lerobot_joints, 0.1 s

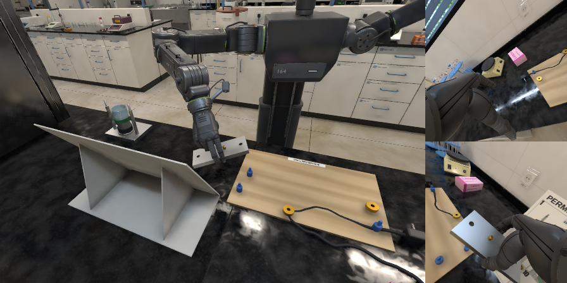R joints 103 69 -108 104 88 -45 33, 547 -278 1056, -6 27 -96, 99 14 -2, 56, tips 12 6 105, 20 75 105, 6 75 105, -8 35 48, -18 34 43. L joints -5 118 29 122 100 -66 46, 444 291 1239, 0 0 -100, -100 0 0, 81, tips 13 10 103, 18 -89 104, 3 -90 105, -11 -90 102, -24 -88 86. Torso joints 772. Base. Camera 993 -233 1424, -79 -11 -60, -11 99 -5
{"right_j1.pos": 103.4, "right_j2.pos": 69.3, "right_j3.pos": -107.6, "right_j4.pos": 104.0, "right_j5.pos": 88.5, "right_j6.pos": -45.4, "right_j7.pos": 33.3, "right_grip.pos": 70, "right_thumb_x.pos": 11.9, "right_thumb_y.pos": 6.0, "right_thumb_z.pos": 104.5, "right_index_x.pos": 19.8, "right_index_y.pos": 74.7, "right_index_z.pos": 105.4, "right_middle_x.pos": 5.6, "right_middle_y.pos": 74.8, "right_middle_z.pos": 105.4, "right_ring_x.pos": -8.3, "right_ring_y.pos": 34.7, "right_ring_z.pos": 47.5, "right_little_x.pos": -18.2, "right_little_y.pos": 34.3, "right_little_z.pos": 43.5, "left_j1.pos": -4.8, "left_j2.pos": 117.6, "left_j3.pos": 28.5, "left_j4.pos": 121.6, "left_j5.pos": 99.6, "left_j6.pos": -65.6, "left_j7.pos": 45.9, "left_grip.pos": 100, "left_thumb_x.pos": 12.6, "left_thumb_y.pos": 10.3, "left_thumb_z.pos": 103.3, "left_index_x.pos": 17.7, "left_index_y.pos": -89.0, "left_index_z.pos": 104.3, "left_middle_x.pos": 3.4, "left_middle_y.pos": -89.5, "left_middle_z.pos": 105.3, "left_ring_x.pos": -10.6, "left_ring_y.pos": -90.1, "left_ring_z.pos": 102.1, "left_little_x.pos": -23.7, "left_little_y.pos": -87.9, "left_little_z.pos": 85.7, "t1.pos": 771.7, "forward.pos": 0.0, "left.pos": 0.0, "turn_left.pos": 0.0}

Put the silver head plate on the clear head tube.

{"right_j1.pos": 103.8, "right_j2.pos": 82.9, "right_j3.pos": -106.3, "right_j4.pos": 104.1, "right_j5.pos": 95.9, "right_j6.pos": -43.3, "right_j7.pos": 15.2, "right_grip.pos": 51, "right_thumb_x.pos": 14.5, "right_thumb_y.pos": 37.9, "right_thumb_z.pos": 98.4, "right_index_x.pos": 18.7, "right_index_y.pos": 57.9, "right_index_z.pos": 104.4, "right_middle_x.pos": 5.2, "right_middle_y.pos": 59.0, "right_middle_z.pos": 103.0, "right_ring_x.pos": -8.3, "right_ring_y.pos": 34.8, "right_ring_z.pos": 47.3, "right_little_x.pos": -18.0, "right_little_y.pos": 34.3, "right_little_z.pos": 43.5, "left_j1.pos": -4.8, "left_j2.pos": 117.6, "left_j3.pos": 28.5, "left_j4.pos": 121.7, "left_j5.pos": 99.5, "left_j6.pos": -65.6, "left_j7.pos": 46.0, "left_grip.pos": 100, "left_thumb_x.pos": 12.6, "left_thumb_y.pos": 10.3, "left_thumb_z.pos": 103.3, "left_index_x.pos": 17.7, "left_index_y.pos": -89.0, "left_index_z.pos": 104.3, "left_middle_x.pos": 3.4, "left_middle_y.pos": -89.5, "left_middle_z.pos": 105.3, "left_ring_x.pos": -10.6, "left_ring_y.pos": -90.1, "left_ring_z.pos": 102.1, "left_little_x.pos": -23.7, "left_little_y.pos": -87.9, "left_little_z.pos": 85.7, "t1.pos": 772.3, "forward.pos": 0.0, "left.pos": 0.1, "turn_left.pos": 0.0}
